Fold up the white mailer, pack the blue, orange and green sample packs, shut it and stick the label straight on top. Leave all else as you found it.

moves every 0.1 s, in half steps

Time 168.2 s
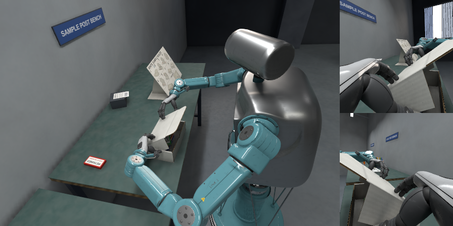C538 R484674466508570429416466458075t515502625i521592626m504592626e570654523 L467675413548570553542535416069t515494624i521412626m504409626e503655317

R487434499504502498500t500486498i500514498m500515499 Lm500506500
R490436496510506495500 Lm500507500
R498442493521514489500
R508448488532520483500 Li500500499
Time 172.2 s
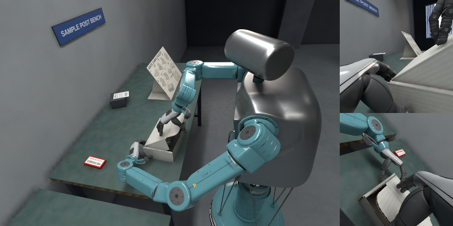C538 R489662418513599499402513511096t515484622i521606624m504606626e524616488 L453690419548570553542534416068t515495624i521411625m504412625e497658335

R501516499502500510500t500505502
R501518499502500513500t500506502
R500516500502500515500t499507502 Li500501501
R500518500502500518500t499508502
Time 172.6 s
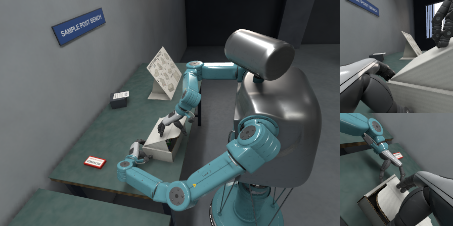C538 R489665418504600500401503511096t516485622i521606624m504606626e524618488 L453690419548570553542534416069t515495624i521410625m504412625e497658335

R499520501501500520500t499508502 Li500503501
R500524503501500520500t499508502 Li501503500
R496526504502502518500
R495528503502502518500t498507502 Li502505500
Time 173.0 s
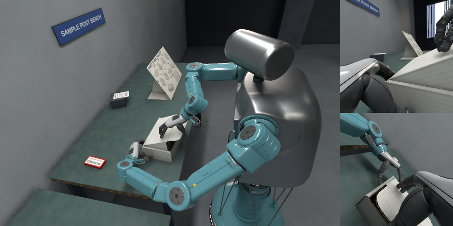C538 R489669418490599501401490511096t516487622i521606624m504606626e524620488 L452690419548570553543534416070t515495624i520407625m504412625e497657335

R497526503502500513500t498508502
R499526504500500508500 Li502508500
R492524506500500508500 Li503509500
R485520508502500510500t498507501 Li503510501
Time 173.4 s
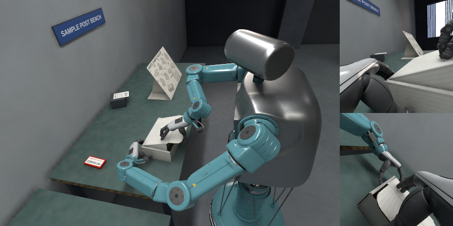C538 R489673417483598502402483511096t516487622i521606624m504606625e524623487 L452690419548570553544534417071t515495624i519406624m504412625e497657335

R479514508502502515500t497506501e501502501 Li503512501
R478510510503502521500 Li504514501
R474506511503502524500 Li504516501
R470504513503500524500 Li504518501
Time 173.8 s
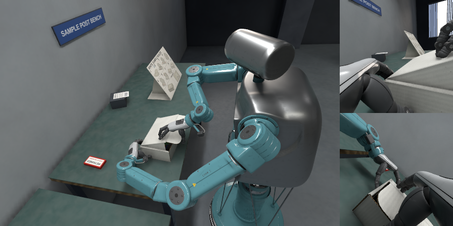C538 R486674418468595503406468510096t516489623i521607624m504607625e524624487 L451690419547570554545534417072t515495624i518404624m504412625e497657336

R468500515503500524500t496505501 Li505520501
R470502516503502524500i500498501 Li505521501
R472502513503502521500 Li505520501
R478500510503500521500i500496501m501498500e499498499 Li504515500
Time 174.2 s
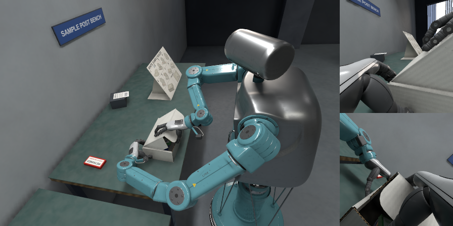C538 R481673420454589505412454510096t513491623i521607624m504607625e525625487 L452690419548570554544534417068t515496624i522415625m504412625e497657335

R485498505i500498501
R492500503t500502500 Lt500498500i501509500
Rt501502500i500501500m500501500 Li501507500
Rt502501500 Lt499497500i501506500
Li500504500
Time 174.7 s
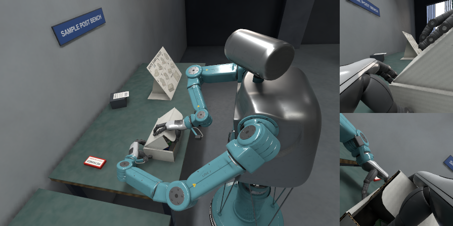C538 R479673421449586505415449509096t514492623i521606624m505606625e524624487 L452690419548570553543534416066t515496624i524418626m504412625e497657335

Rt501507503m500497500 Li500503500
R500498500500496497500t501506502m500491500 Lt500497501i500502500
R503496500500492494500t501505501m500488500 Li500502500
Rt500502500m500488500 Li499501500
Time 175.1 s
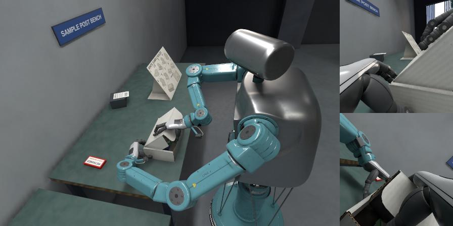C538 R480672421451587503413451507095t516494624i521607624m504600625e525624488 L453690419548570553543534416066t515495625i523417626m504412625e497657335

R500500500500496500500t499508502i500495502m500499501 Lt500497500i499500500
R500502500t499522503i500487504m500495501 L503502500i499499500
R501504501t500537501i500479505m500490501 Li499499500
Rt500538499i500478504m500487500 Li499499500
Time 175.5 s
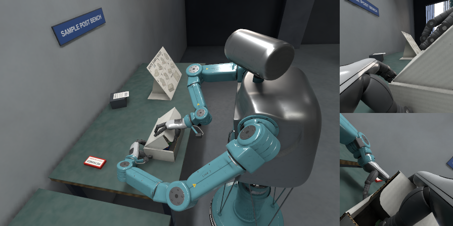C538 R479672421450587503414450506073t516510626i521599626m504597626e525624489 L453690419549570553542534416066t515494625i522415626m504412625e497657335

R504508501i499478503m501485499 Li499498499
R506510500501500493500t500527492i499474500m501475496
R507512501501500490500t500527491i500470496m501476496 Li500498500
R504508501501500490500t500514495i500482495m500488499 Lt501500500i500498500
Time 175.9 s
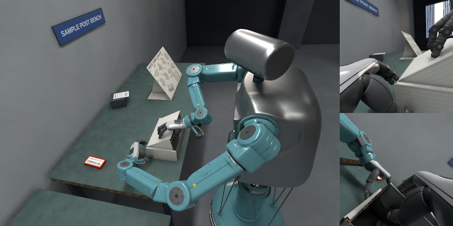C538 R480673421452588503413452506029t515533622i521578628m505576623e525624489 L453690419549570553542534416066t515493625i521413625m504412625e497657335

R506508500499500489500t500506499i500486495m500492501 Lt500502500
R506508500499500486500t501500502i500493498m499495502
R504510501499500483500t500498502i500496500
R503514500500500482500t500498501i500499500m500496500
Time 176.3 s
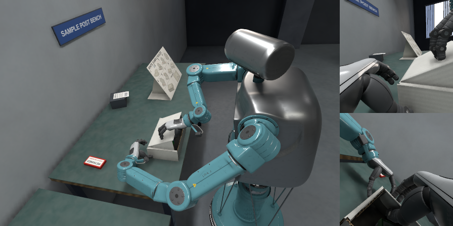C538 R481674421458591503409458506027t515531624i521572625m504573625e525624490 L453690419548570553542534416068t515494625i521412625m504412625e497657335

R501516501499500477500t500499500i499500500m500496500e502494504
R501520501498500472500i500499500e500492506
R499524501497500468500t500503499i500499500e500494506
R499526501497500473500t500504499i501499500e502500504
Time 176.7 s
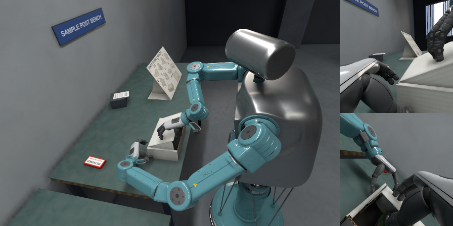C538 R482674421471596502405470507042t516520625i520577625m504577624e525621490 L454690419548570553542534416068t515494625i521412625m504412625e497658335

Rm500493501e503506503
Ri501498500
Rt499508499
R502524504501498484500t499508499i500499500m500493501
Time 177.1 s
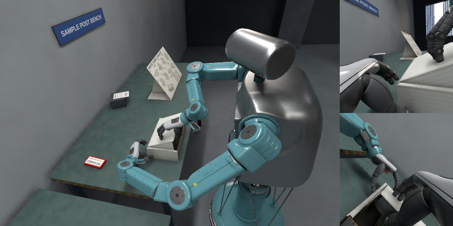C538 R482674421471596502405471506044t516518625i521577625m504577624e525621490 L453690419548570553542534416068t515494625i521412625m504412625e497657336

R514526505499494480500t499501501i500504501m500500502
R525528508499492477500t499488501i500513501m500511502
R523524507500494479500t499480500i500517500m501516501
R512514505499498483500t499482498i500515499m500515499
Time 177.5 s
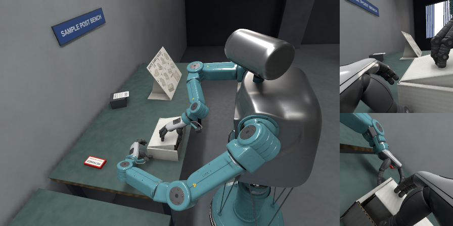C538 R486677421480598501402479502075t515502626i521593626m504592626e526622493 L453690419548570553542534416068t515494625i521412625m504412625e497657336

R506508500499500480500t499486498i500510499m500512499
R505508497499500477500t500495499i500503500m500508499
R507510495499500477500t500500499
R505512497499500477500t500502500i501499500m500501500
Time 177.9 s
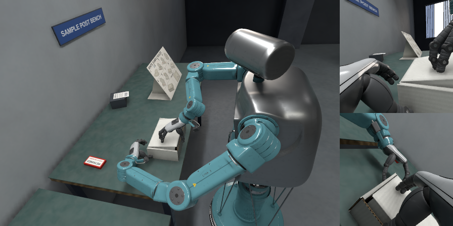C538 R488678421493600500400493503091t515495624i520600625m504603624e526621493 L453690419548570553542534416068t515494625i521412625m504412625e497657336

R504512496500498479500i501498500m500499500
R507512495500498479500m501497501
R507512495499500480500i501498500m501495501
R507512495499500483500i500498500m502493501
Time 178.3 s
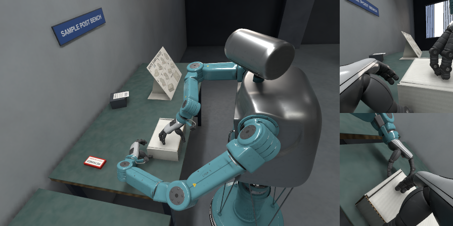C538 R489680420505600500400505503091t515495624i522597625m504604624e526622492 L453690419548570553542534416068t515494625i521412625m504412625e497657336

R503510497499500489500m501492501
R504510498500498492500i499500500m501490502
Rm501489502e499498499
Rm502488502
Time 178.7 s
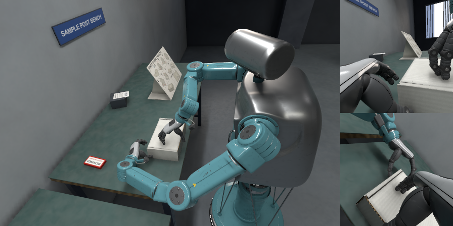C538 R489679420507600500400507502090t515495624i521597625m503603624e526621491 L453690419548570553542534416068t515494625i521412625m504412625e497657336

R507512498m502488502
Rm502488502
R507508498 L501498499t500498500i500504500m500503500
R510490501m501490501 L508490488500492500500t500493500i500509500m500508500
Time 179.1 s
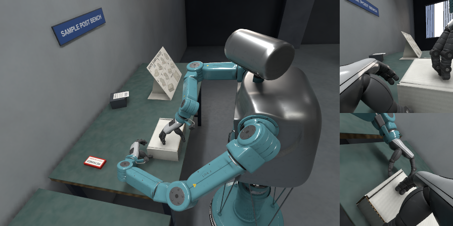C538 R489679420507600500400507502087t515495624i521597625m505597625e526620491 L453690419548570553542534416067t515494625i521413625m504412625e497657335

R510468506m500492501 L514478481500484500500t500489500i500513500m500512500
R510446522m499500500 L514452481500486500500t500489500i500512500m500512500
R515438540m499506500 L509430484t500490500i500510500m500512500
R519438554m499507499 L509420484500498500500t500491500i500504500m500505500
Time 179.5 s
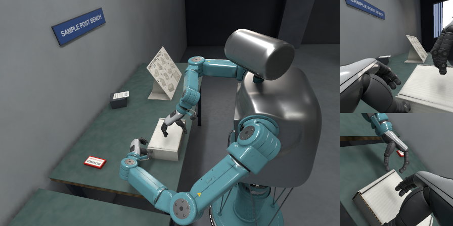C538 R492668426509600500400509502085t515495624i521597625m504594626e528616496 L456679415543570557549534420037t515481625i521429625m504428625e500656324

R519436560e532456558 L516416479t500497500i500503500m500504500
R521434561 L525414472t500496500
R520438558m500501500 L529420470t500495498i500504499m500503499
R512462538 L522452482t500498500i500501500m500501500e504474469
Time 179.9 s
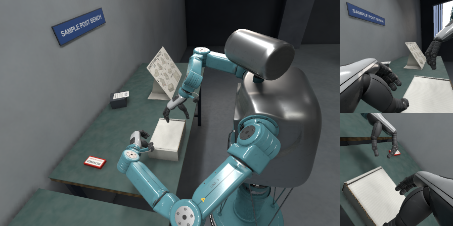C538 R496655438509600499400509502087t515495624i521597625m504597625e535607508 L461661409543570557549534420028t515475624i521432625m504431625e501649314

L508484494
hold
hold
L480496456497488503500
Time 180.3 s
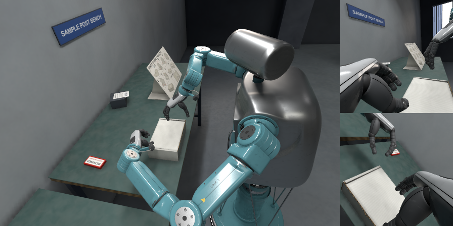C538 R496654439510600500401510502087t515495624i521597625m504598625e536606510 L461661409543570557549534420030t515476625i521431625m504431625e501647312

L462492410493474507500
R501500499 L455490388491468510500
L455490391492468512500
L454490392492468512500e543452437
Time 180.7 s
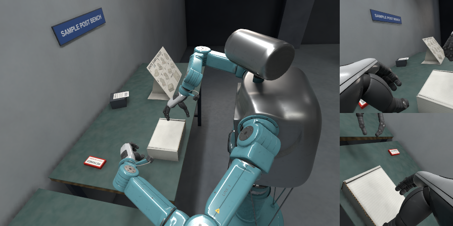C538 R497655439510600500401510502087t515495624i521597625m504598625e536606510 L450659385523576560565534432030t515476625i521431625m504431625e509641298

L454490392491468510500
L454490392491468510500
L456490393491468510500
L454490395491468510500
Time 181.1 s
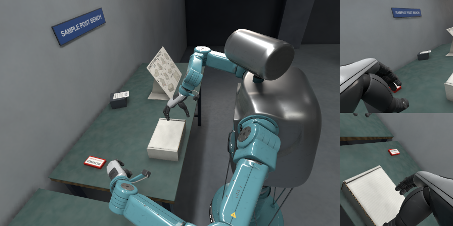C538 R497655439510600500401510502087t515495624i521597625m504598625e536607510 L441657365505581559575536445030t515476625i521431625m504431625e518630288

L453492394491468510500
L454492392491468510500
L456492393491468510500
L454490395491468510500
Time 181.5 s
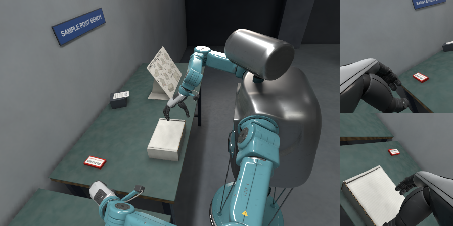C538 R497655439510600500401510502087t515495624i521597625m504598625e536607510 L429655339483584551584539463030t515476625i521431625m504431625e524621283

L454492395491468510500
L454490395491468510500
L454492395491468510500
L454490395489468512500
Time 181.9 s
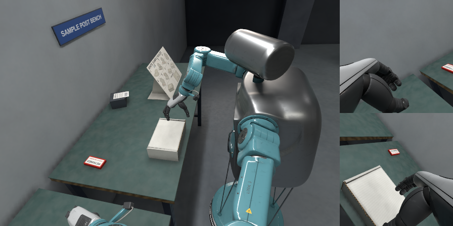C538 R497655439510600500401510502087t515495624i521597625m504598625e536607510 L419653316466585540588544481030t515476625i521431625m504431625e526617281

L454492395489468512500
L453492396492468512500
L456494402494470510500
L474496439495480506500
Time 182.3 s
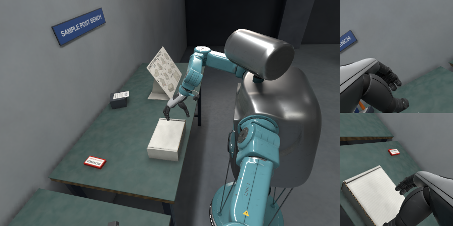C538 R496655439510600500401510502087t515495624i521597625m504598625e536607510 L409651295453584527587550497030t515476625i521431625m504431625e524621282

L490498478
L499500499
hold
hold
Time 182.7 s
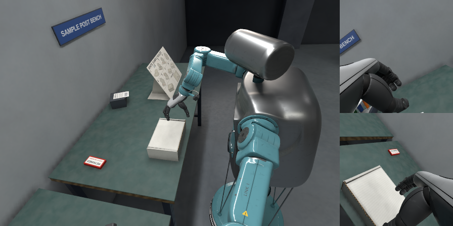C538 R497655439510600500401510502087t515495624i521597625m504598625e536607510 L408651294452584525586550498030t515476625i521431625m504431625e524621283

B501496499
B504491496
B507484493
B509477491
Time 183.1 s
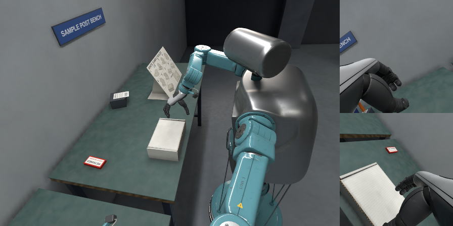C538 R497655446510600500401510503087t515495624i521597625m504598625e537606514 L406651302452584526586550497030t515476625i521431625m504431625e522621288

B512471489
B514466486
B516460484
B518455482
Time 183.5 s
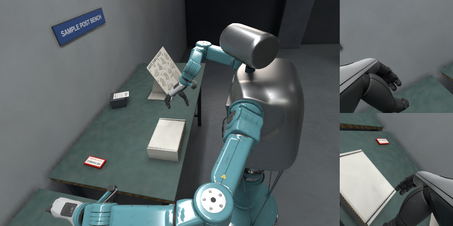C538 R498655467510600499401510508087t515495624i521597625m504598625e541607533 L401651328453584528586550493030t515476625i521431625m504431625e517621307

B520450480
B522446478
B523443477
B524440476
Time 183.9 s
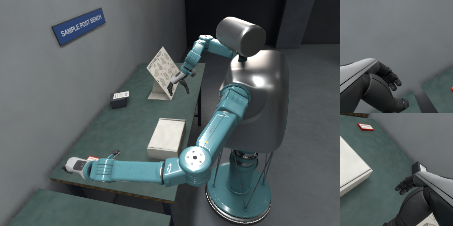C538 R501655496510600499401510514087t515495624i521597625m504598625e549607562 L396651362455584531586550488030t515476625i521431625m504431625e509621338

B525438475
B526436474
B526434474
B526434474
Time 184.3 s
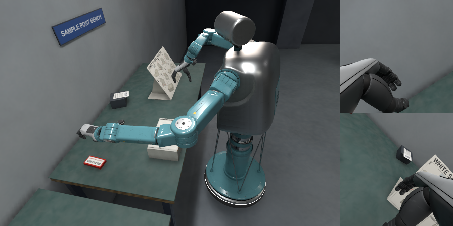C538 R508655534510600498403510521087t515495624i521597625m504598625e560607595 L393651409458584534584550481030t515476625i521431625m504431625e503621375

B526434474
B525435474
B525437474
B524439475
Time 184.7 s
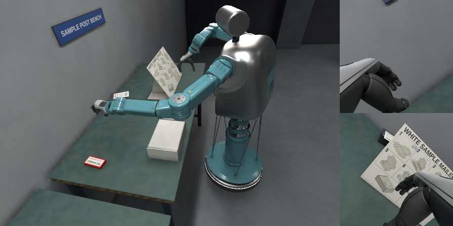C538 R519655576509600497405510530087t515495624i521597625m504598625e575607629 L393651462461584538582550473030t515476625i521431625m504431625e501621414

B523442477
B522446478
B521450480
B519454481
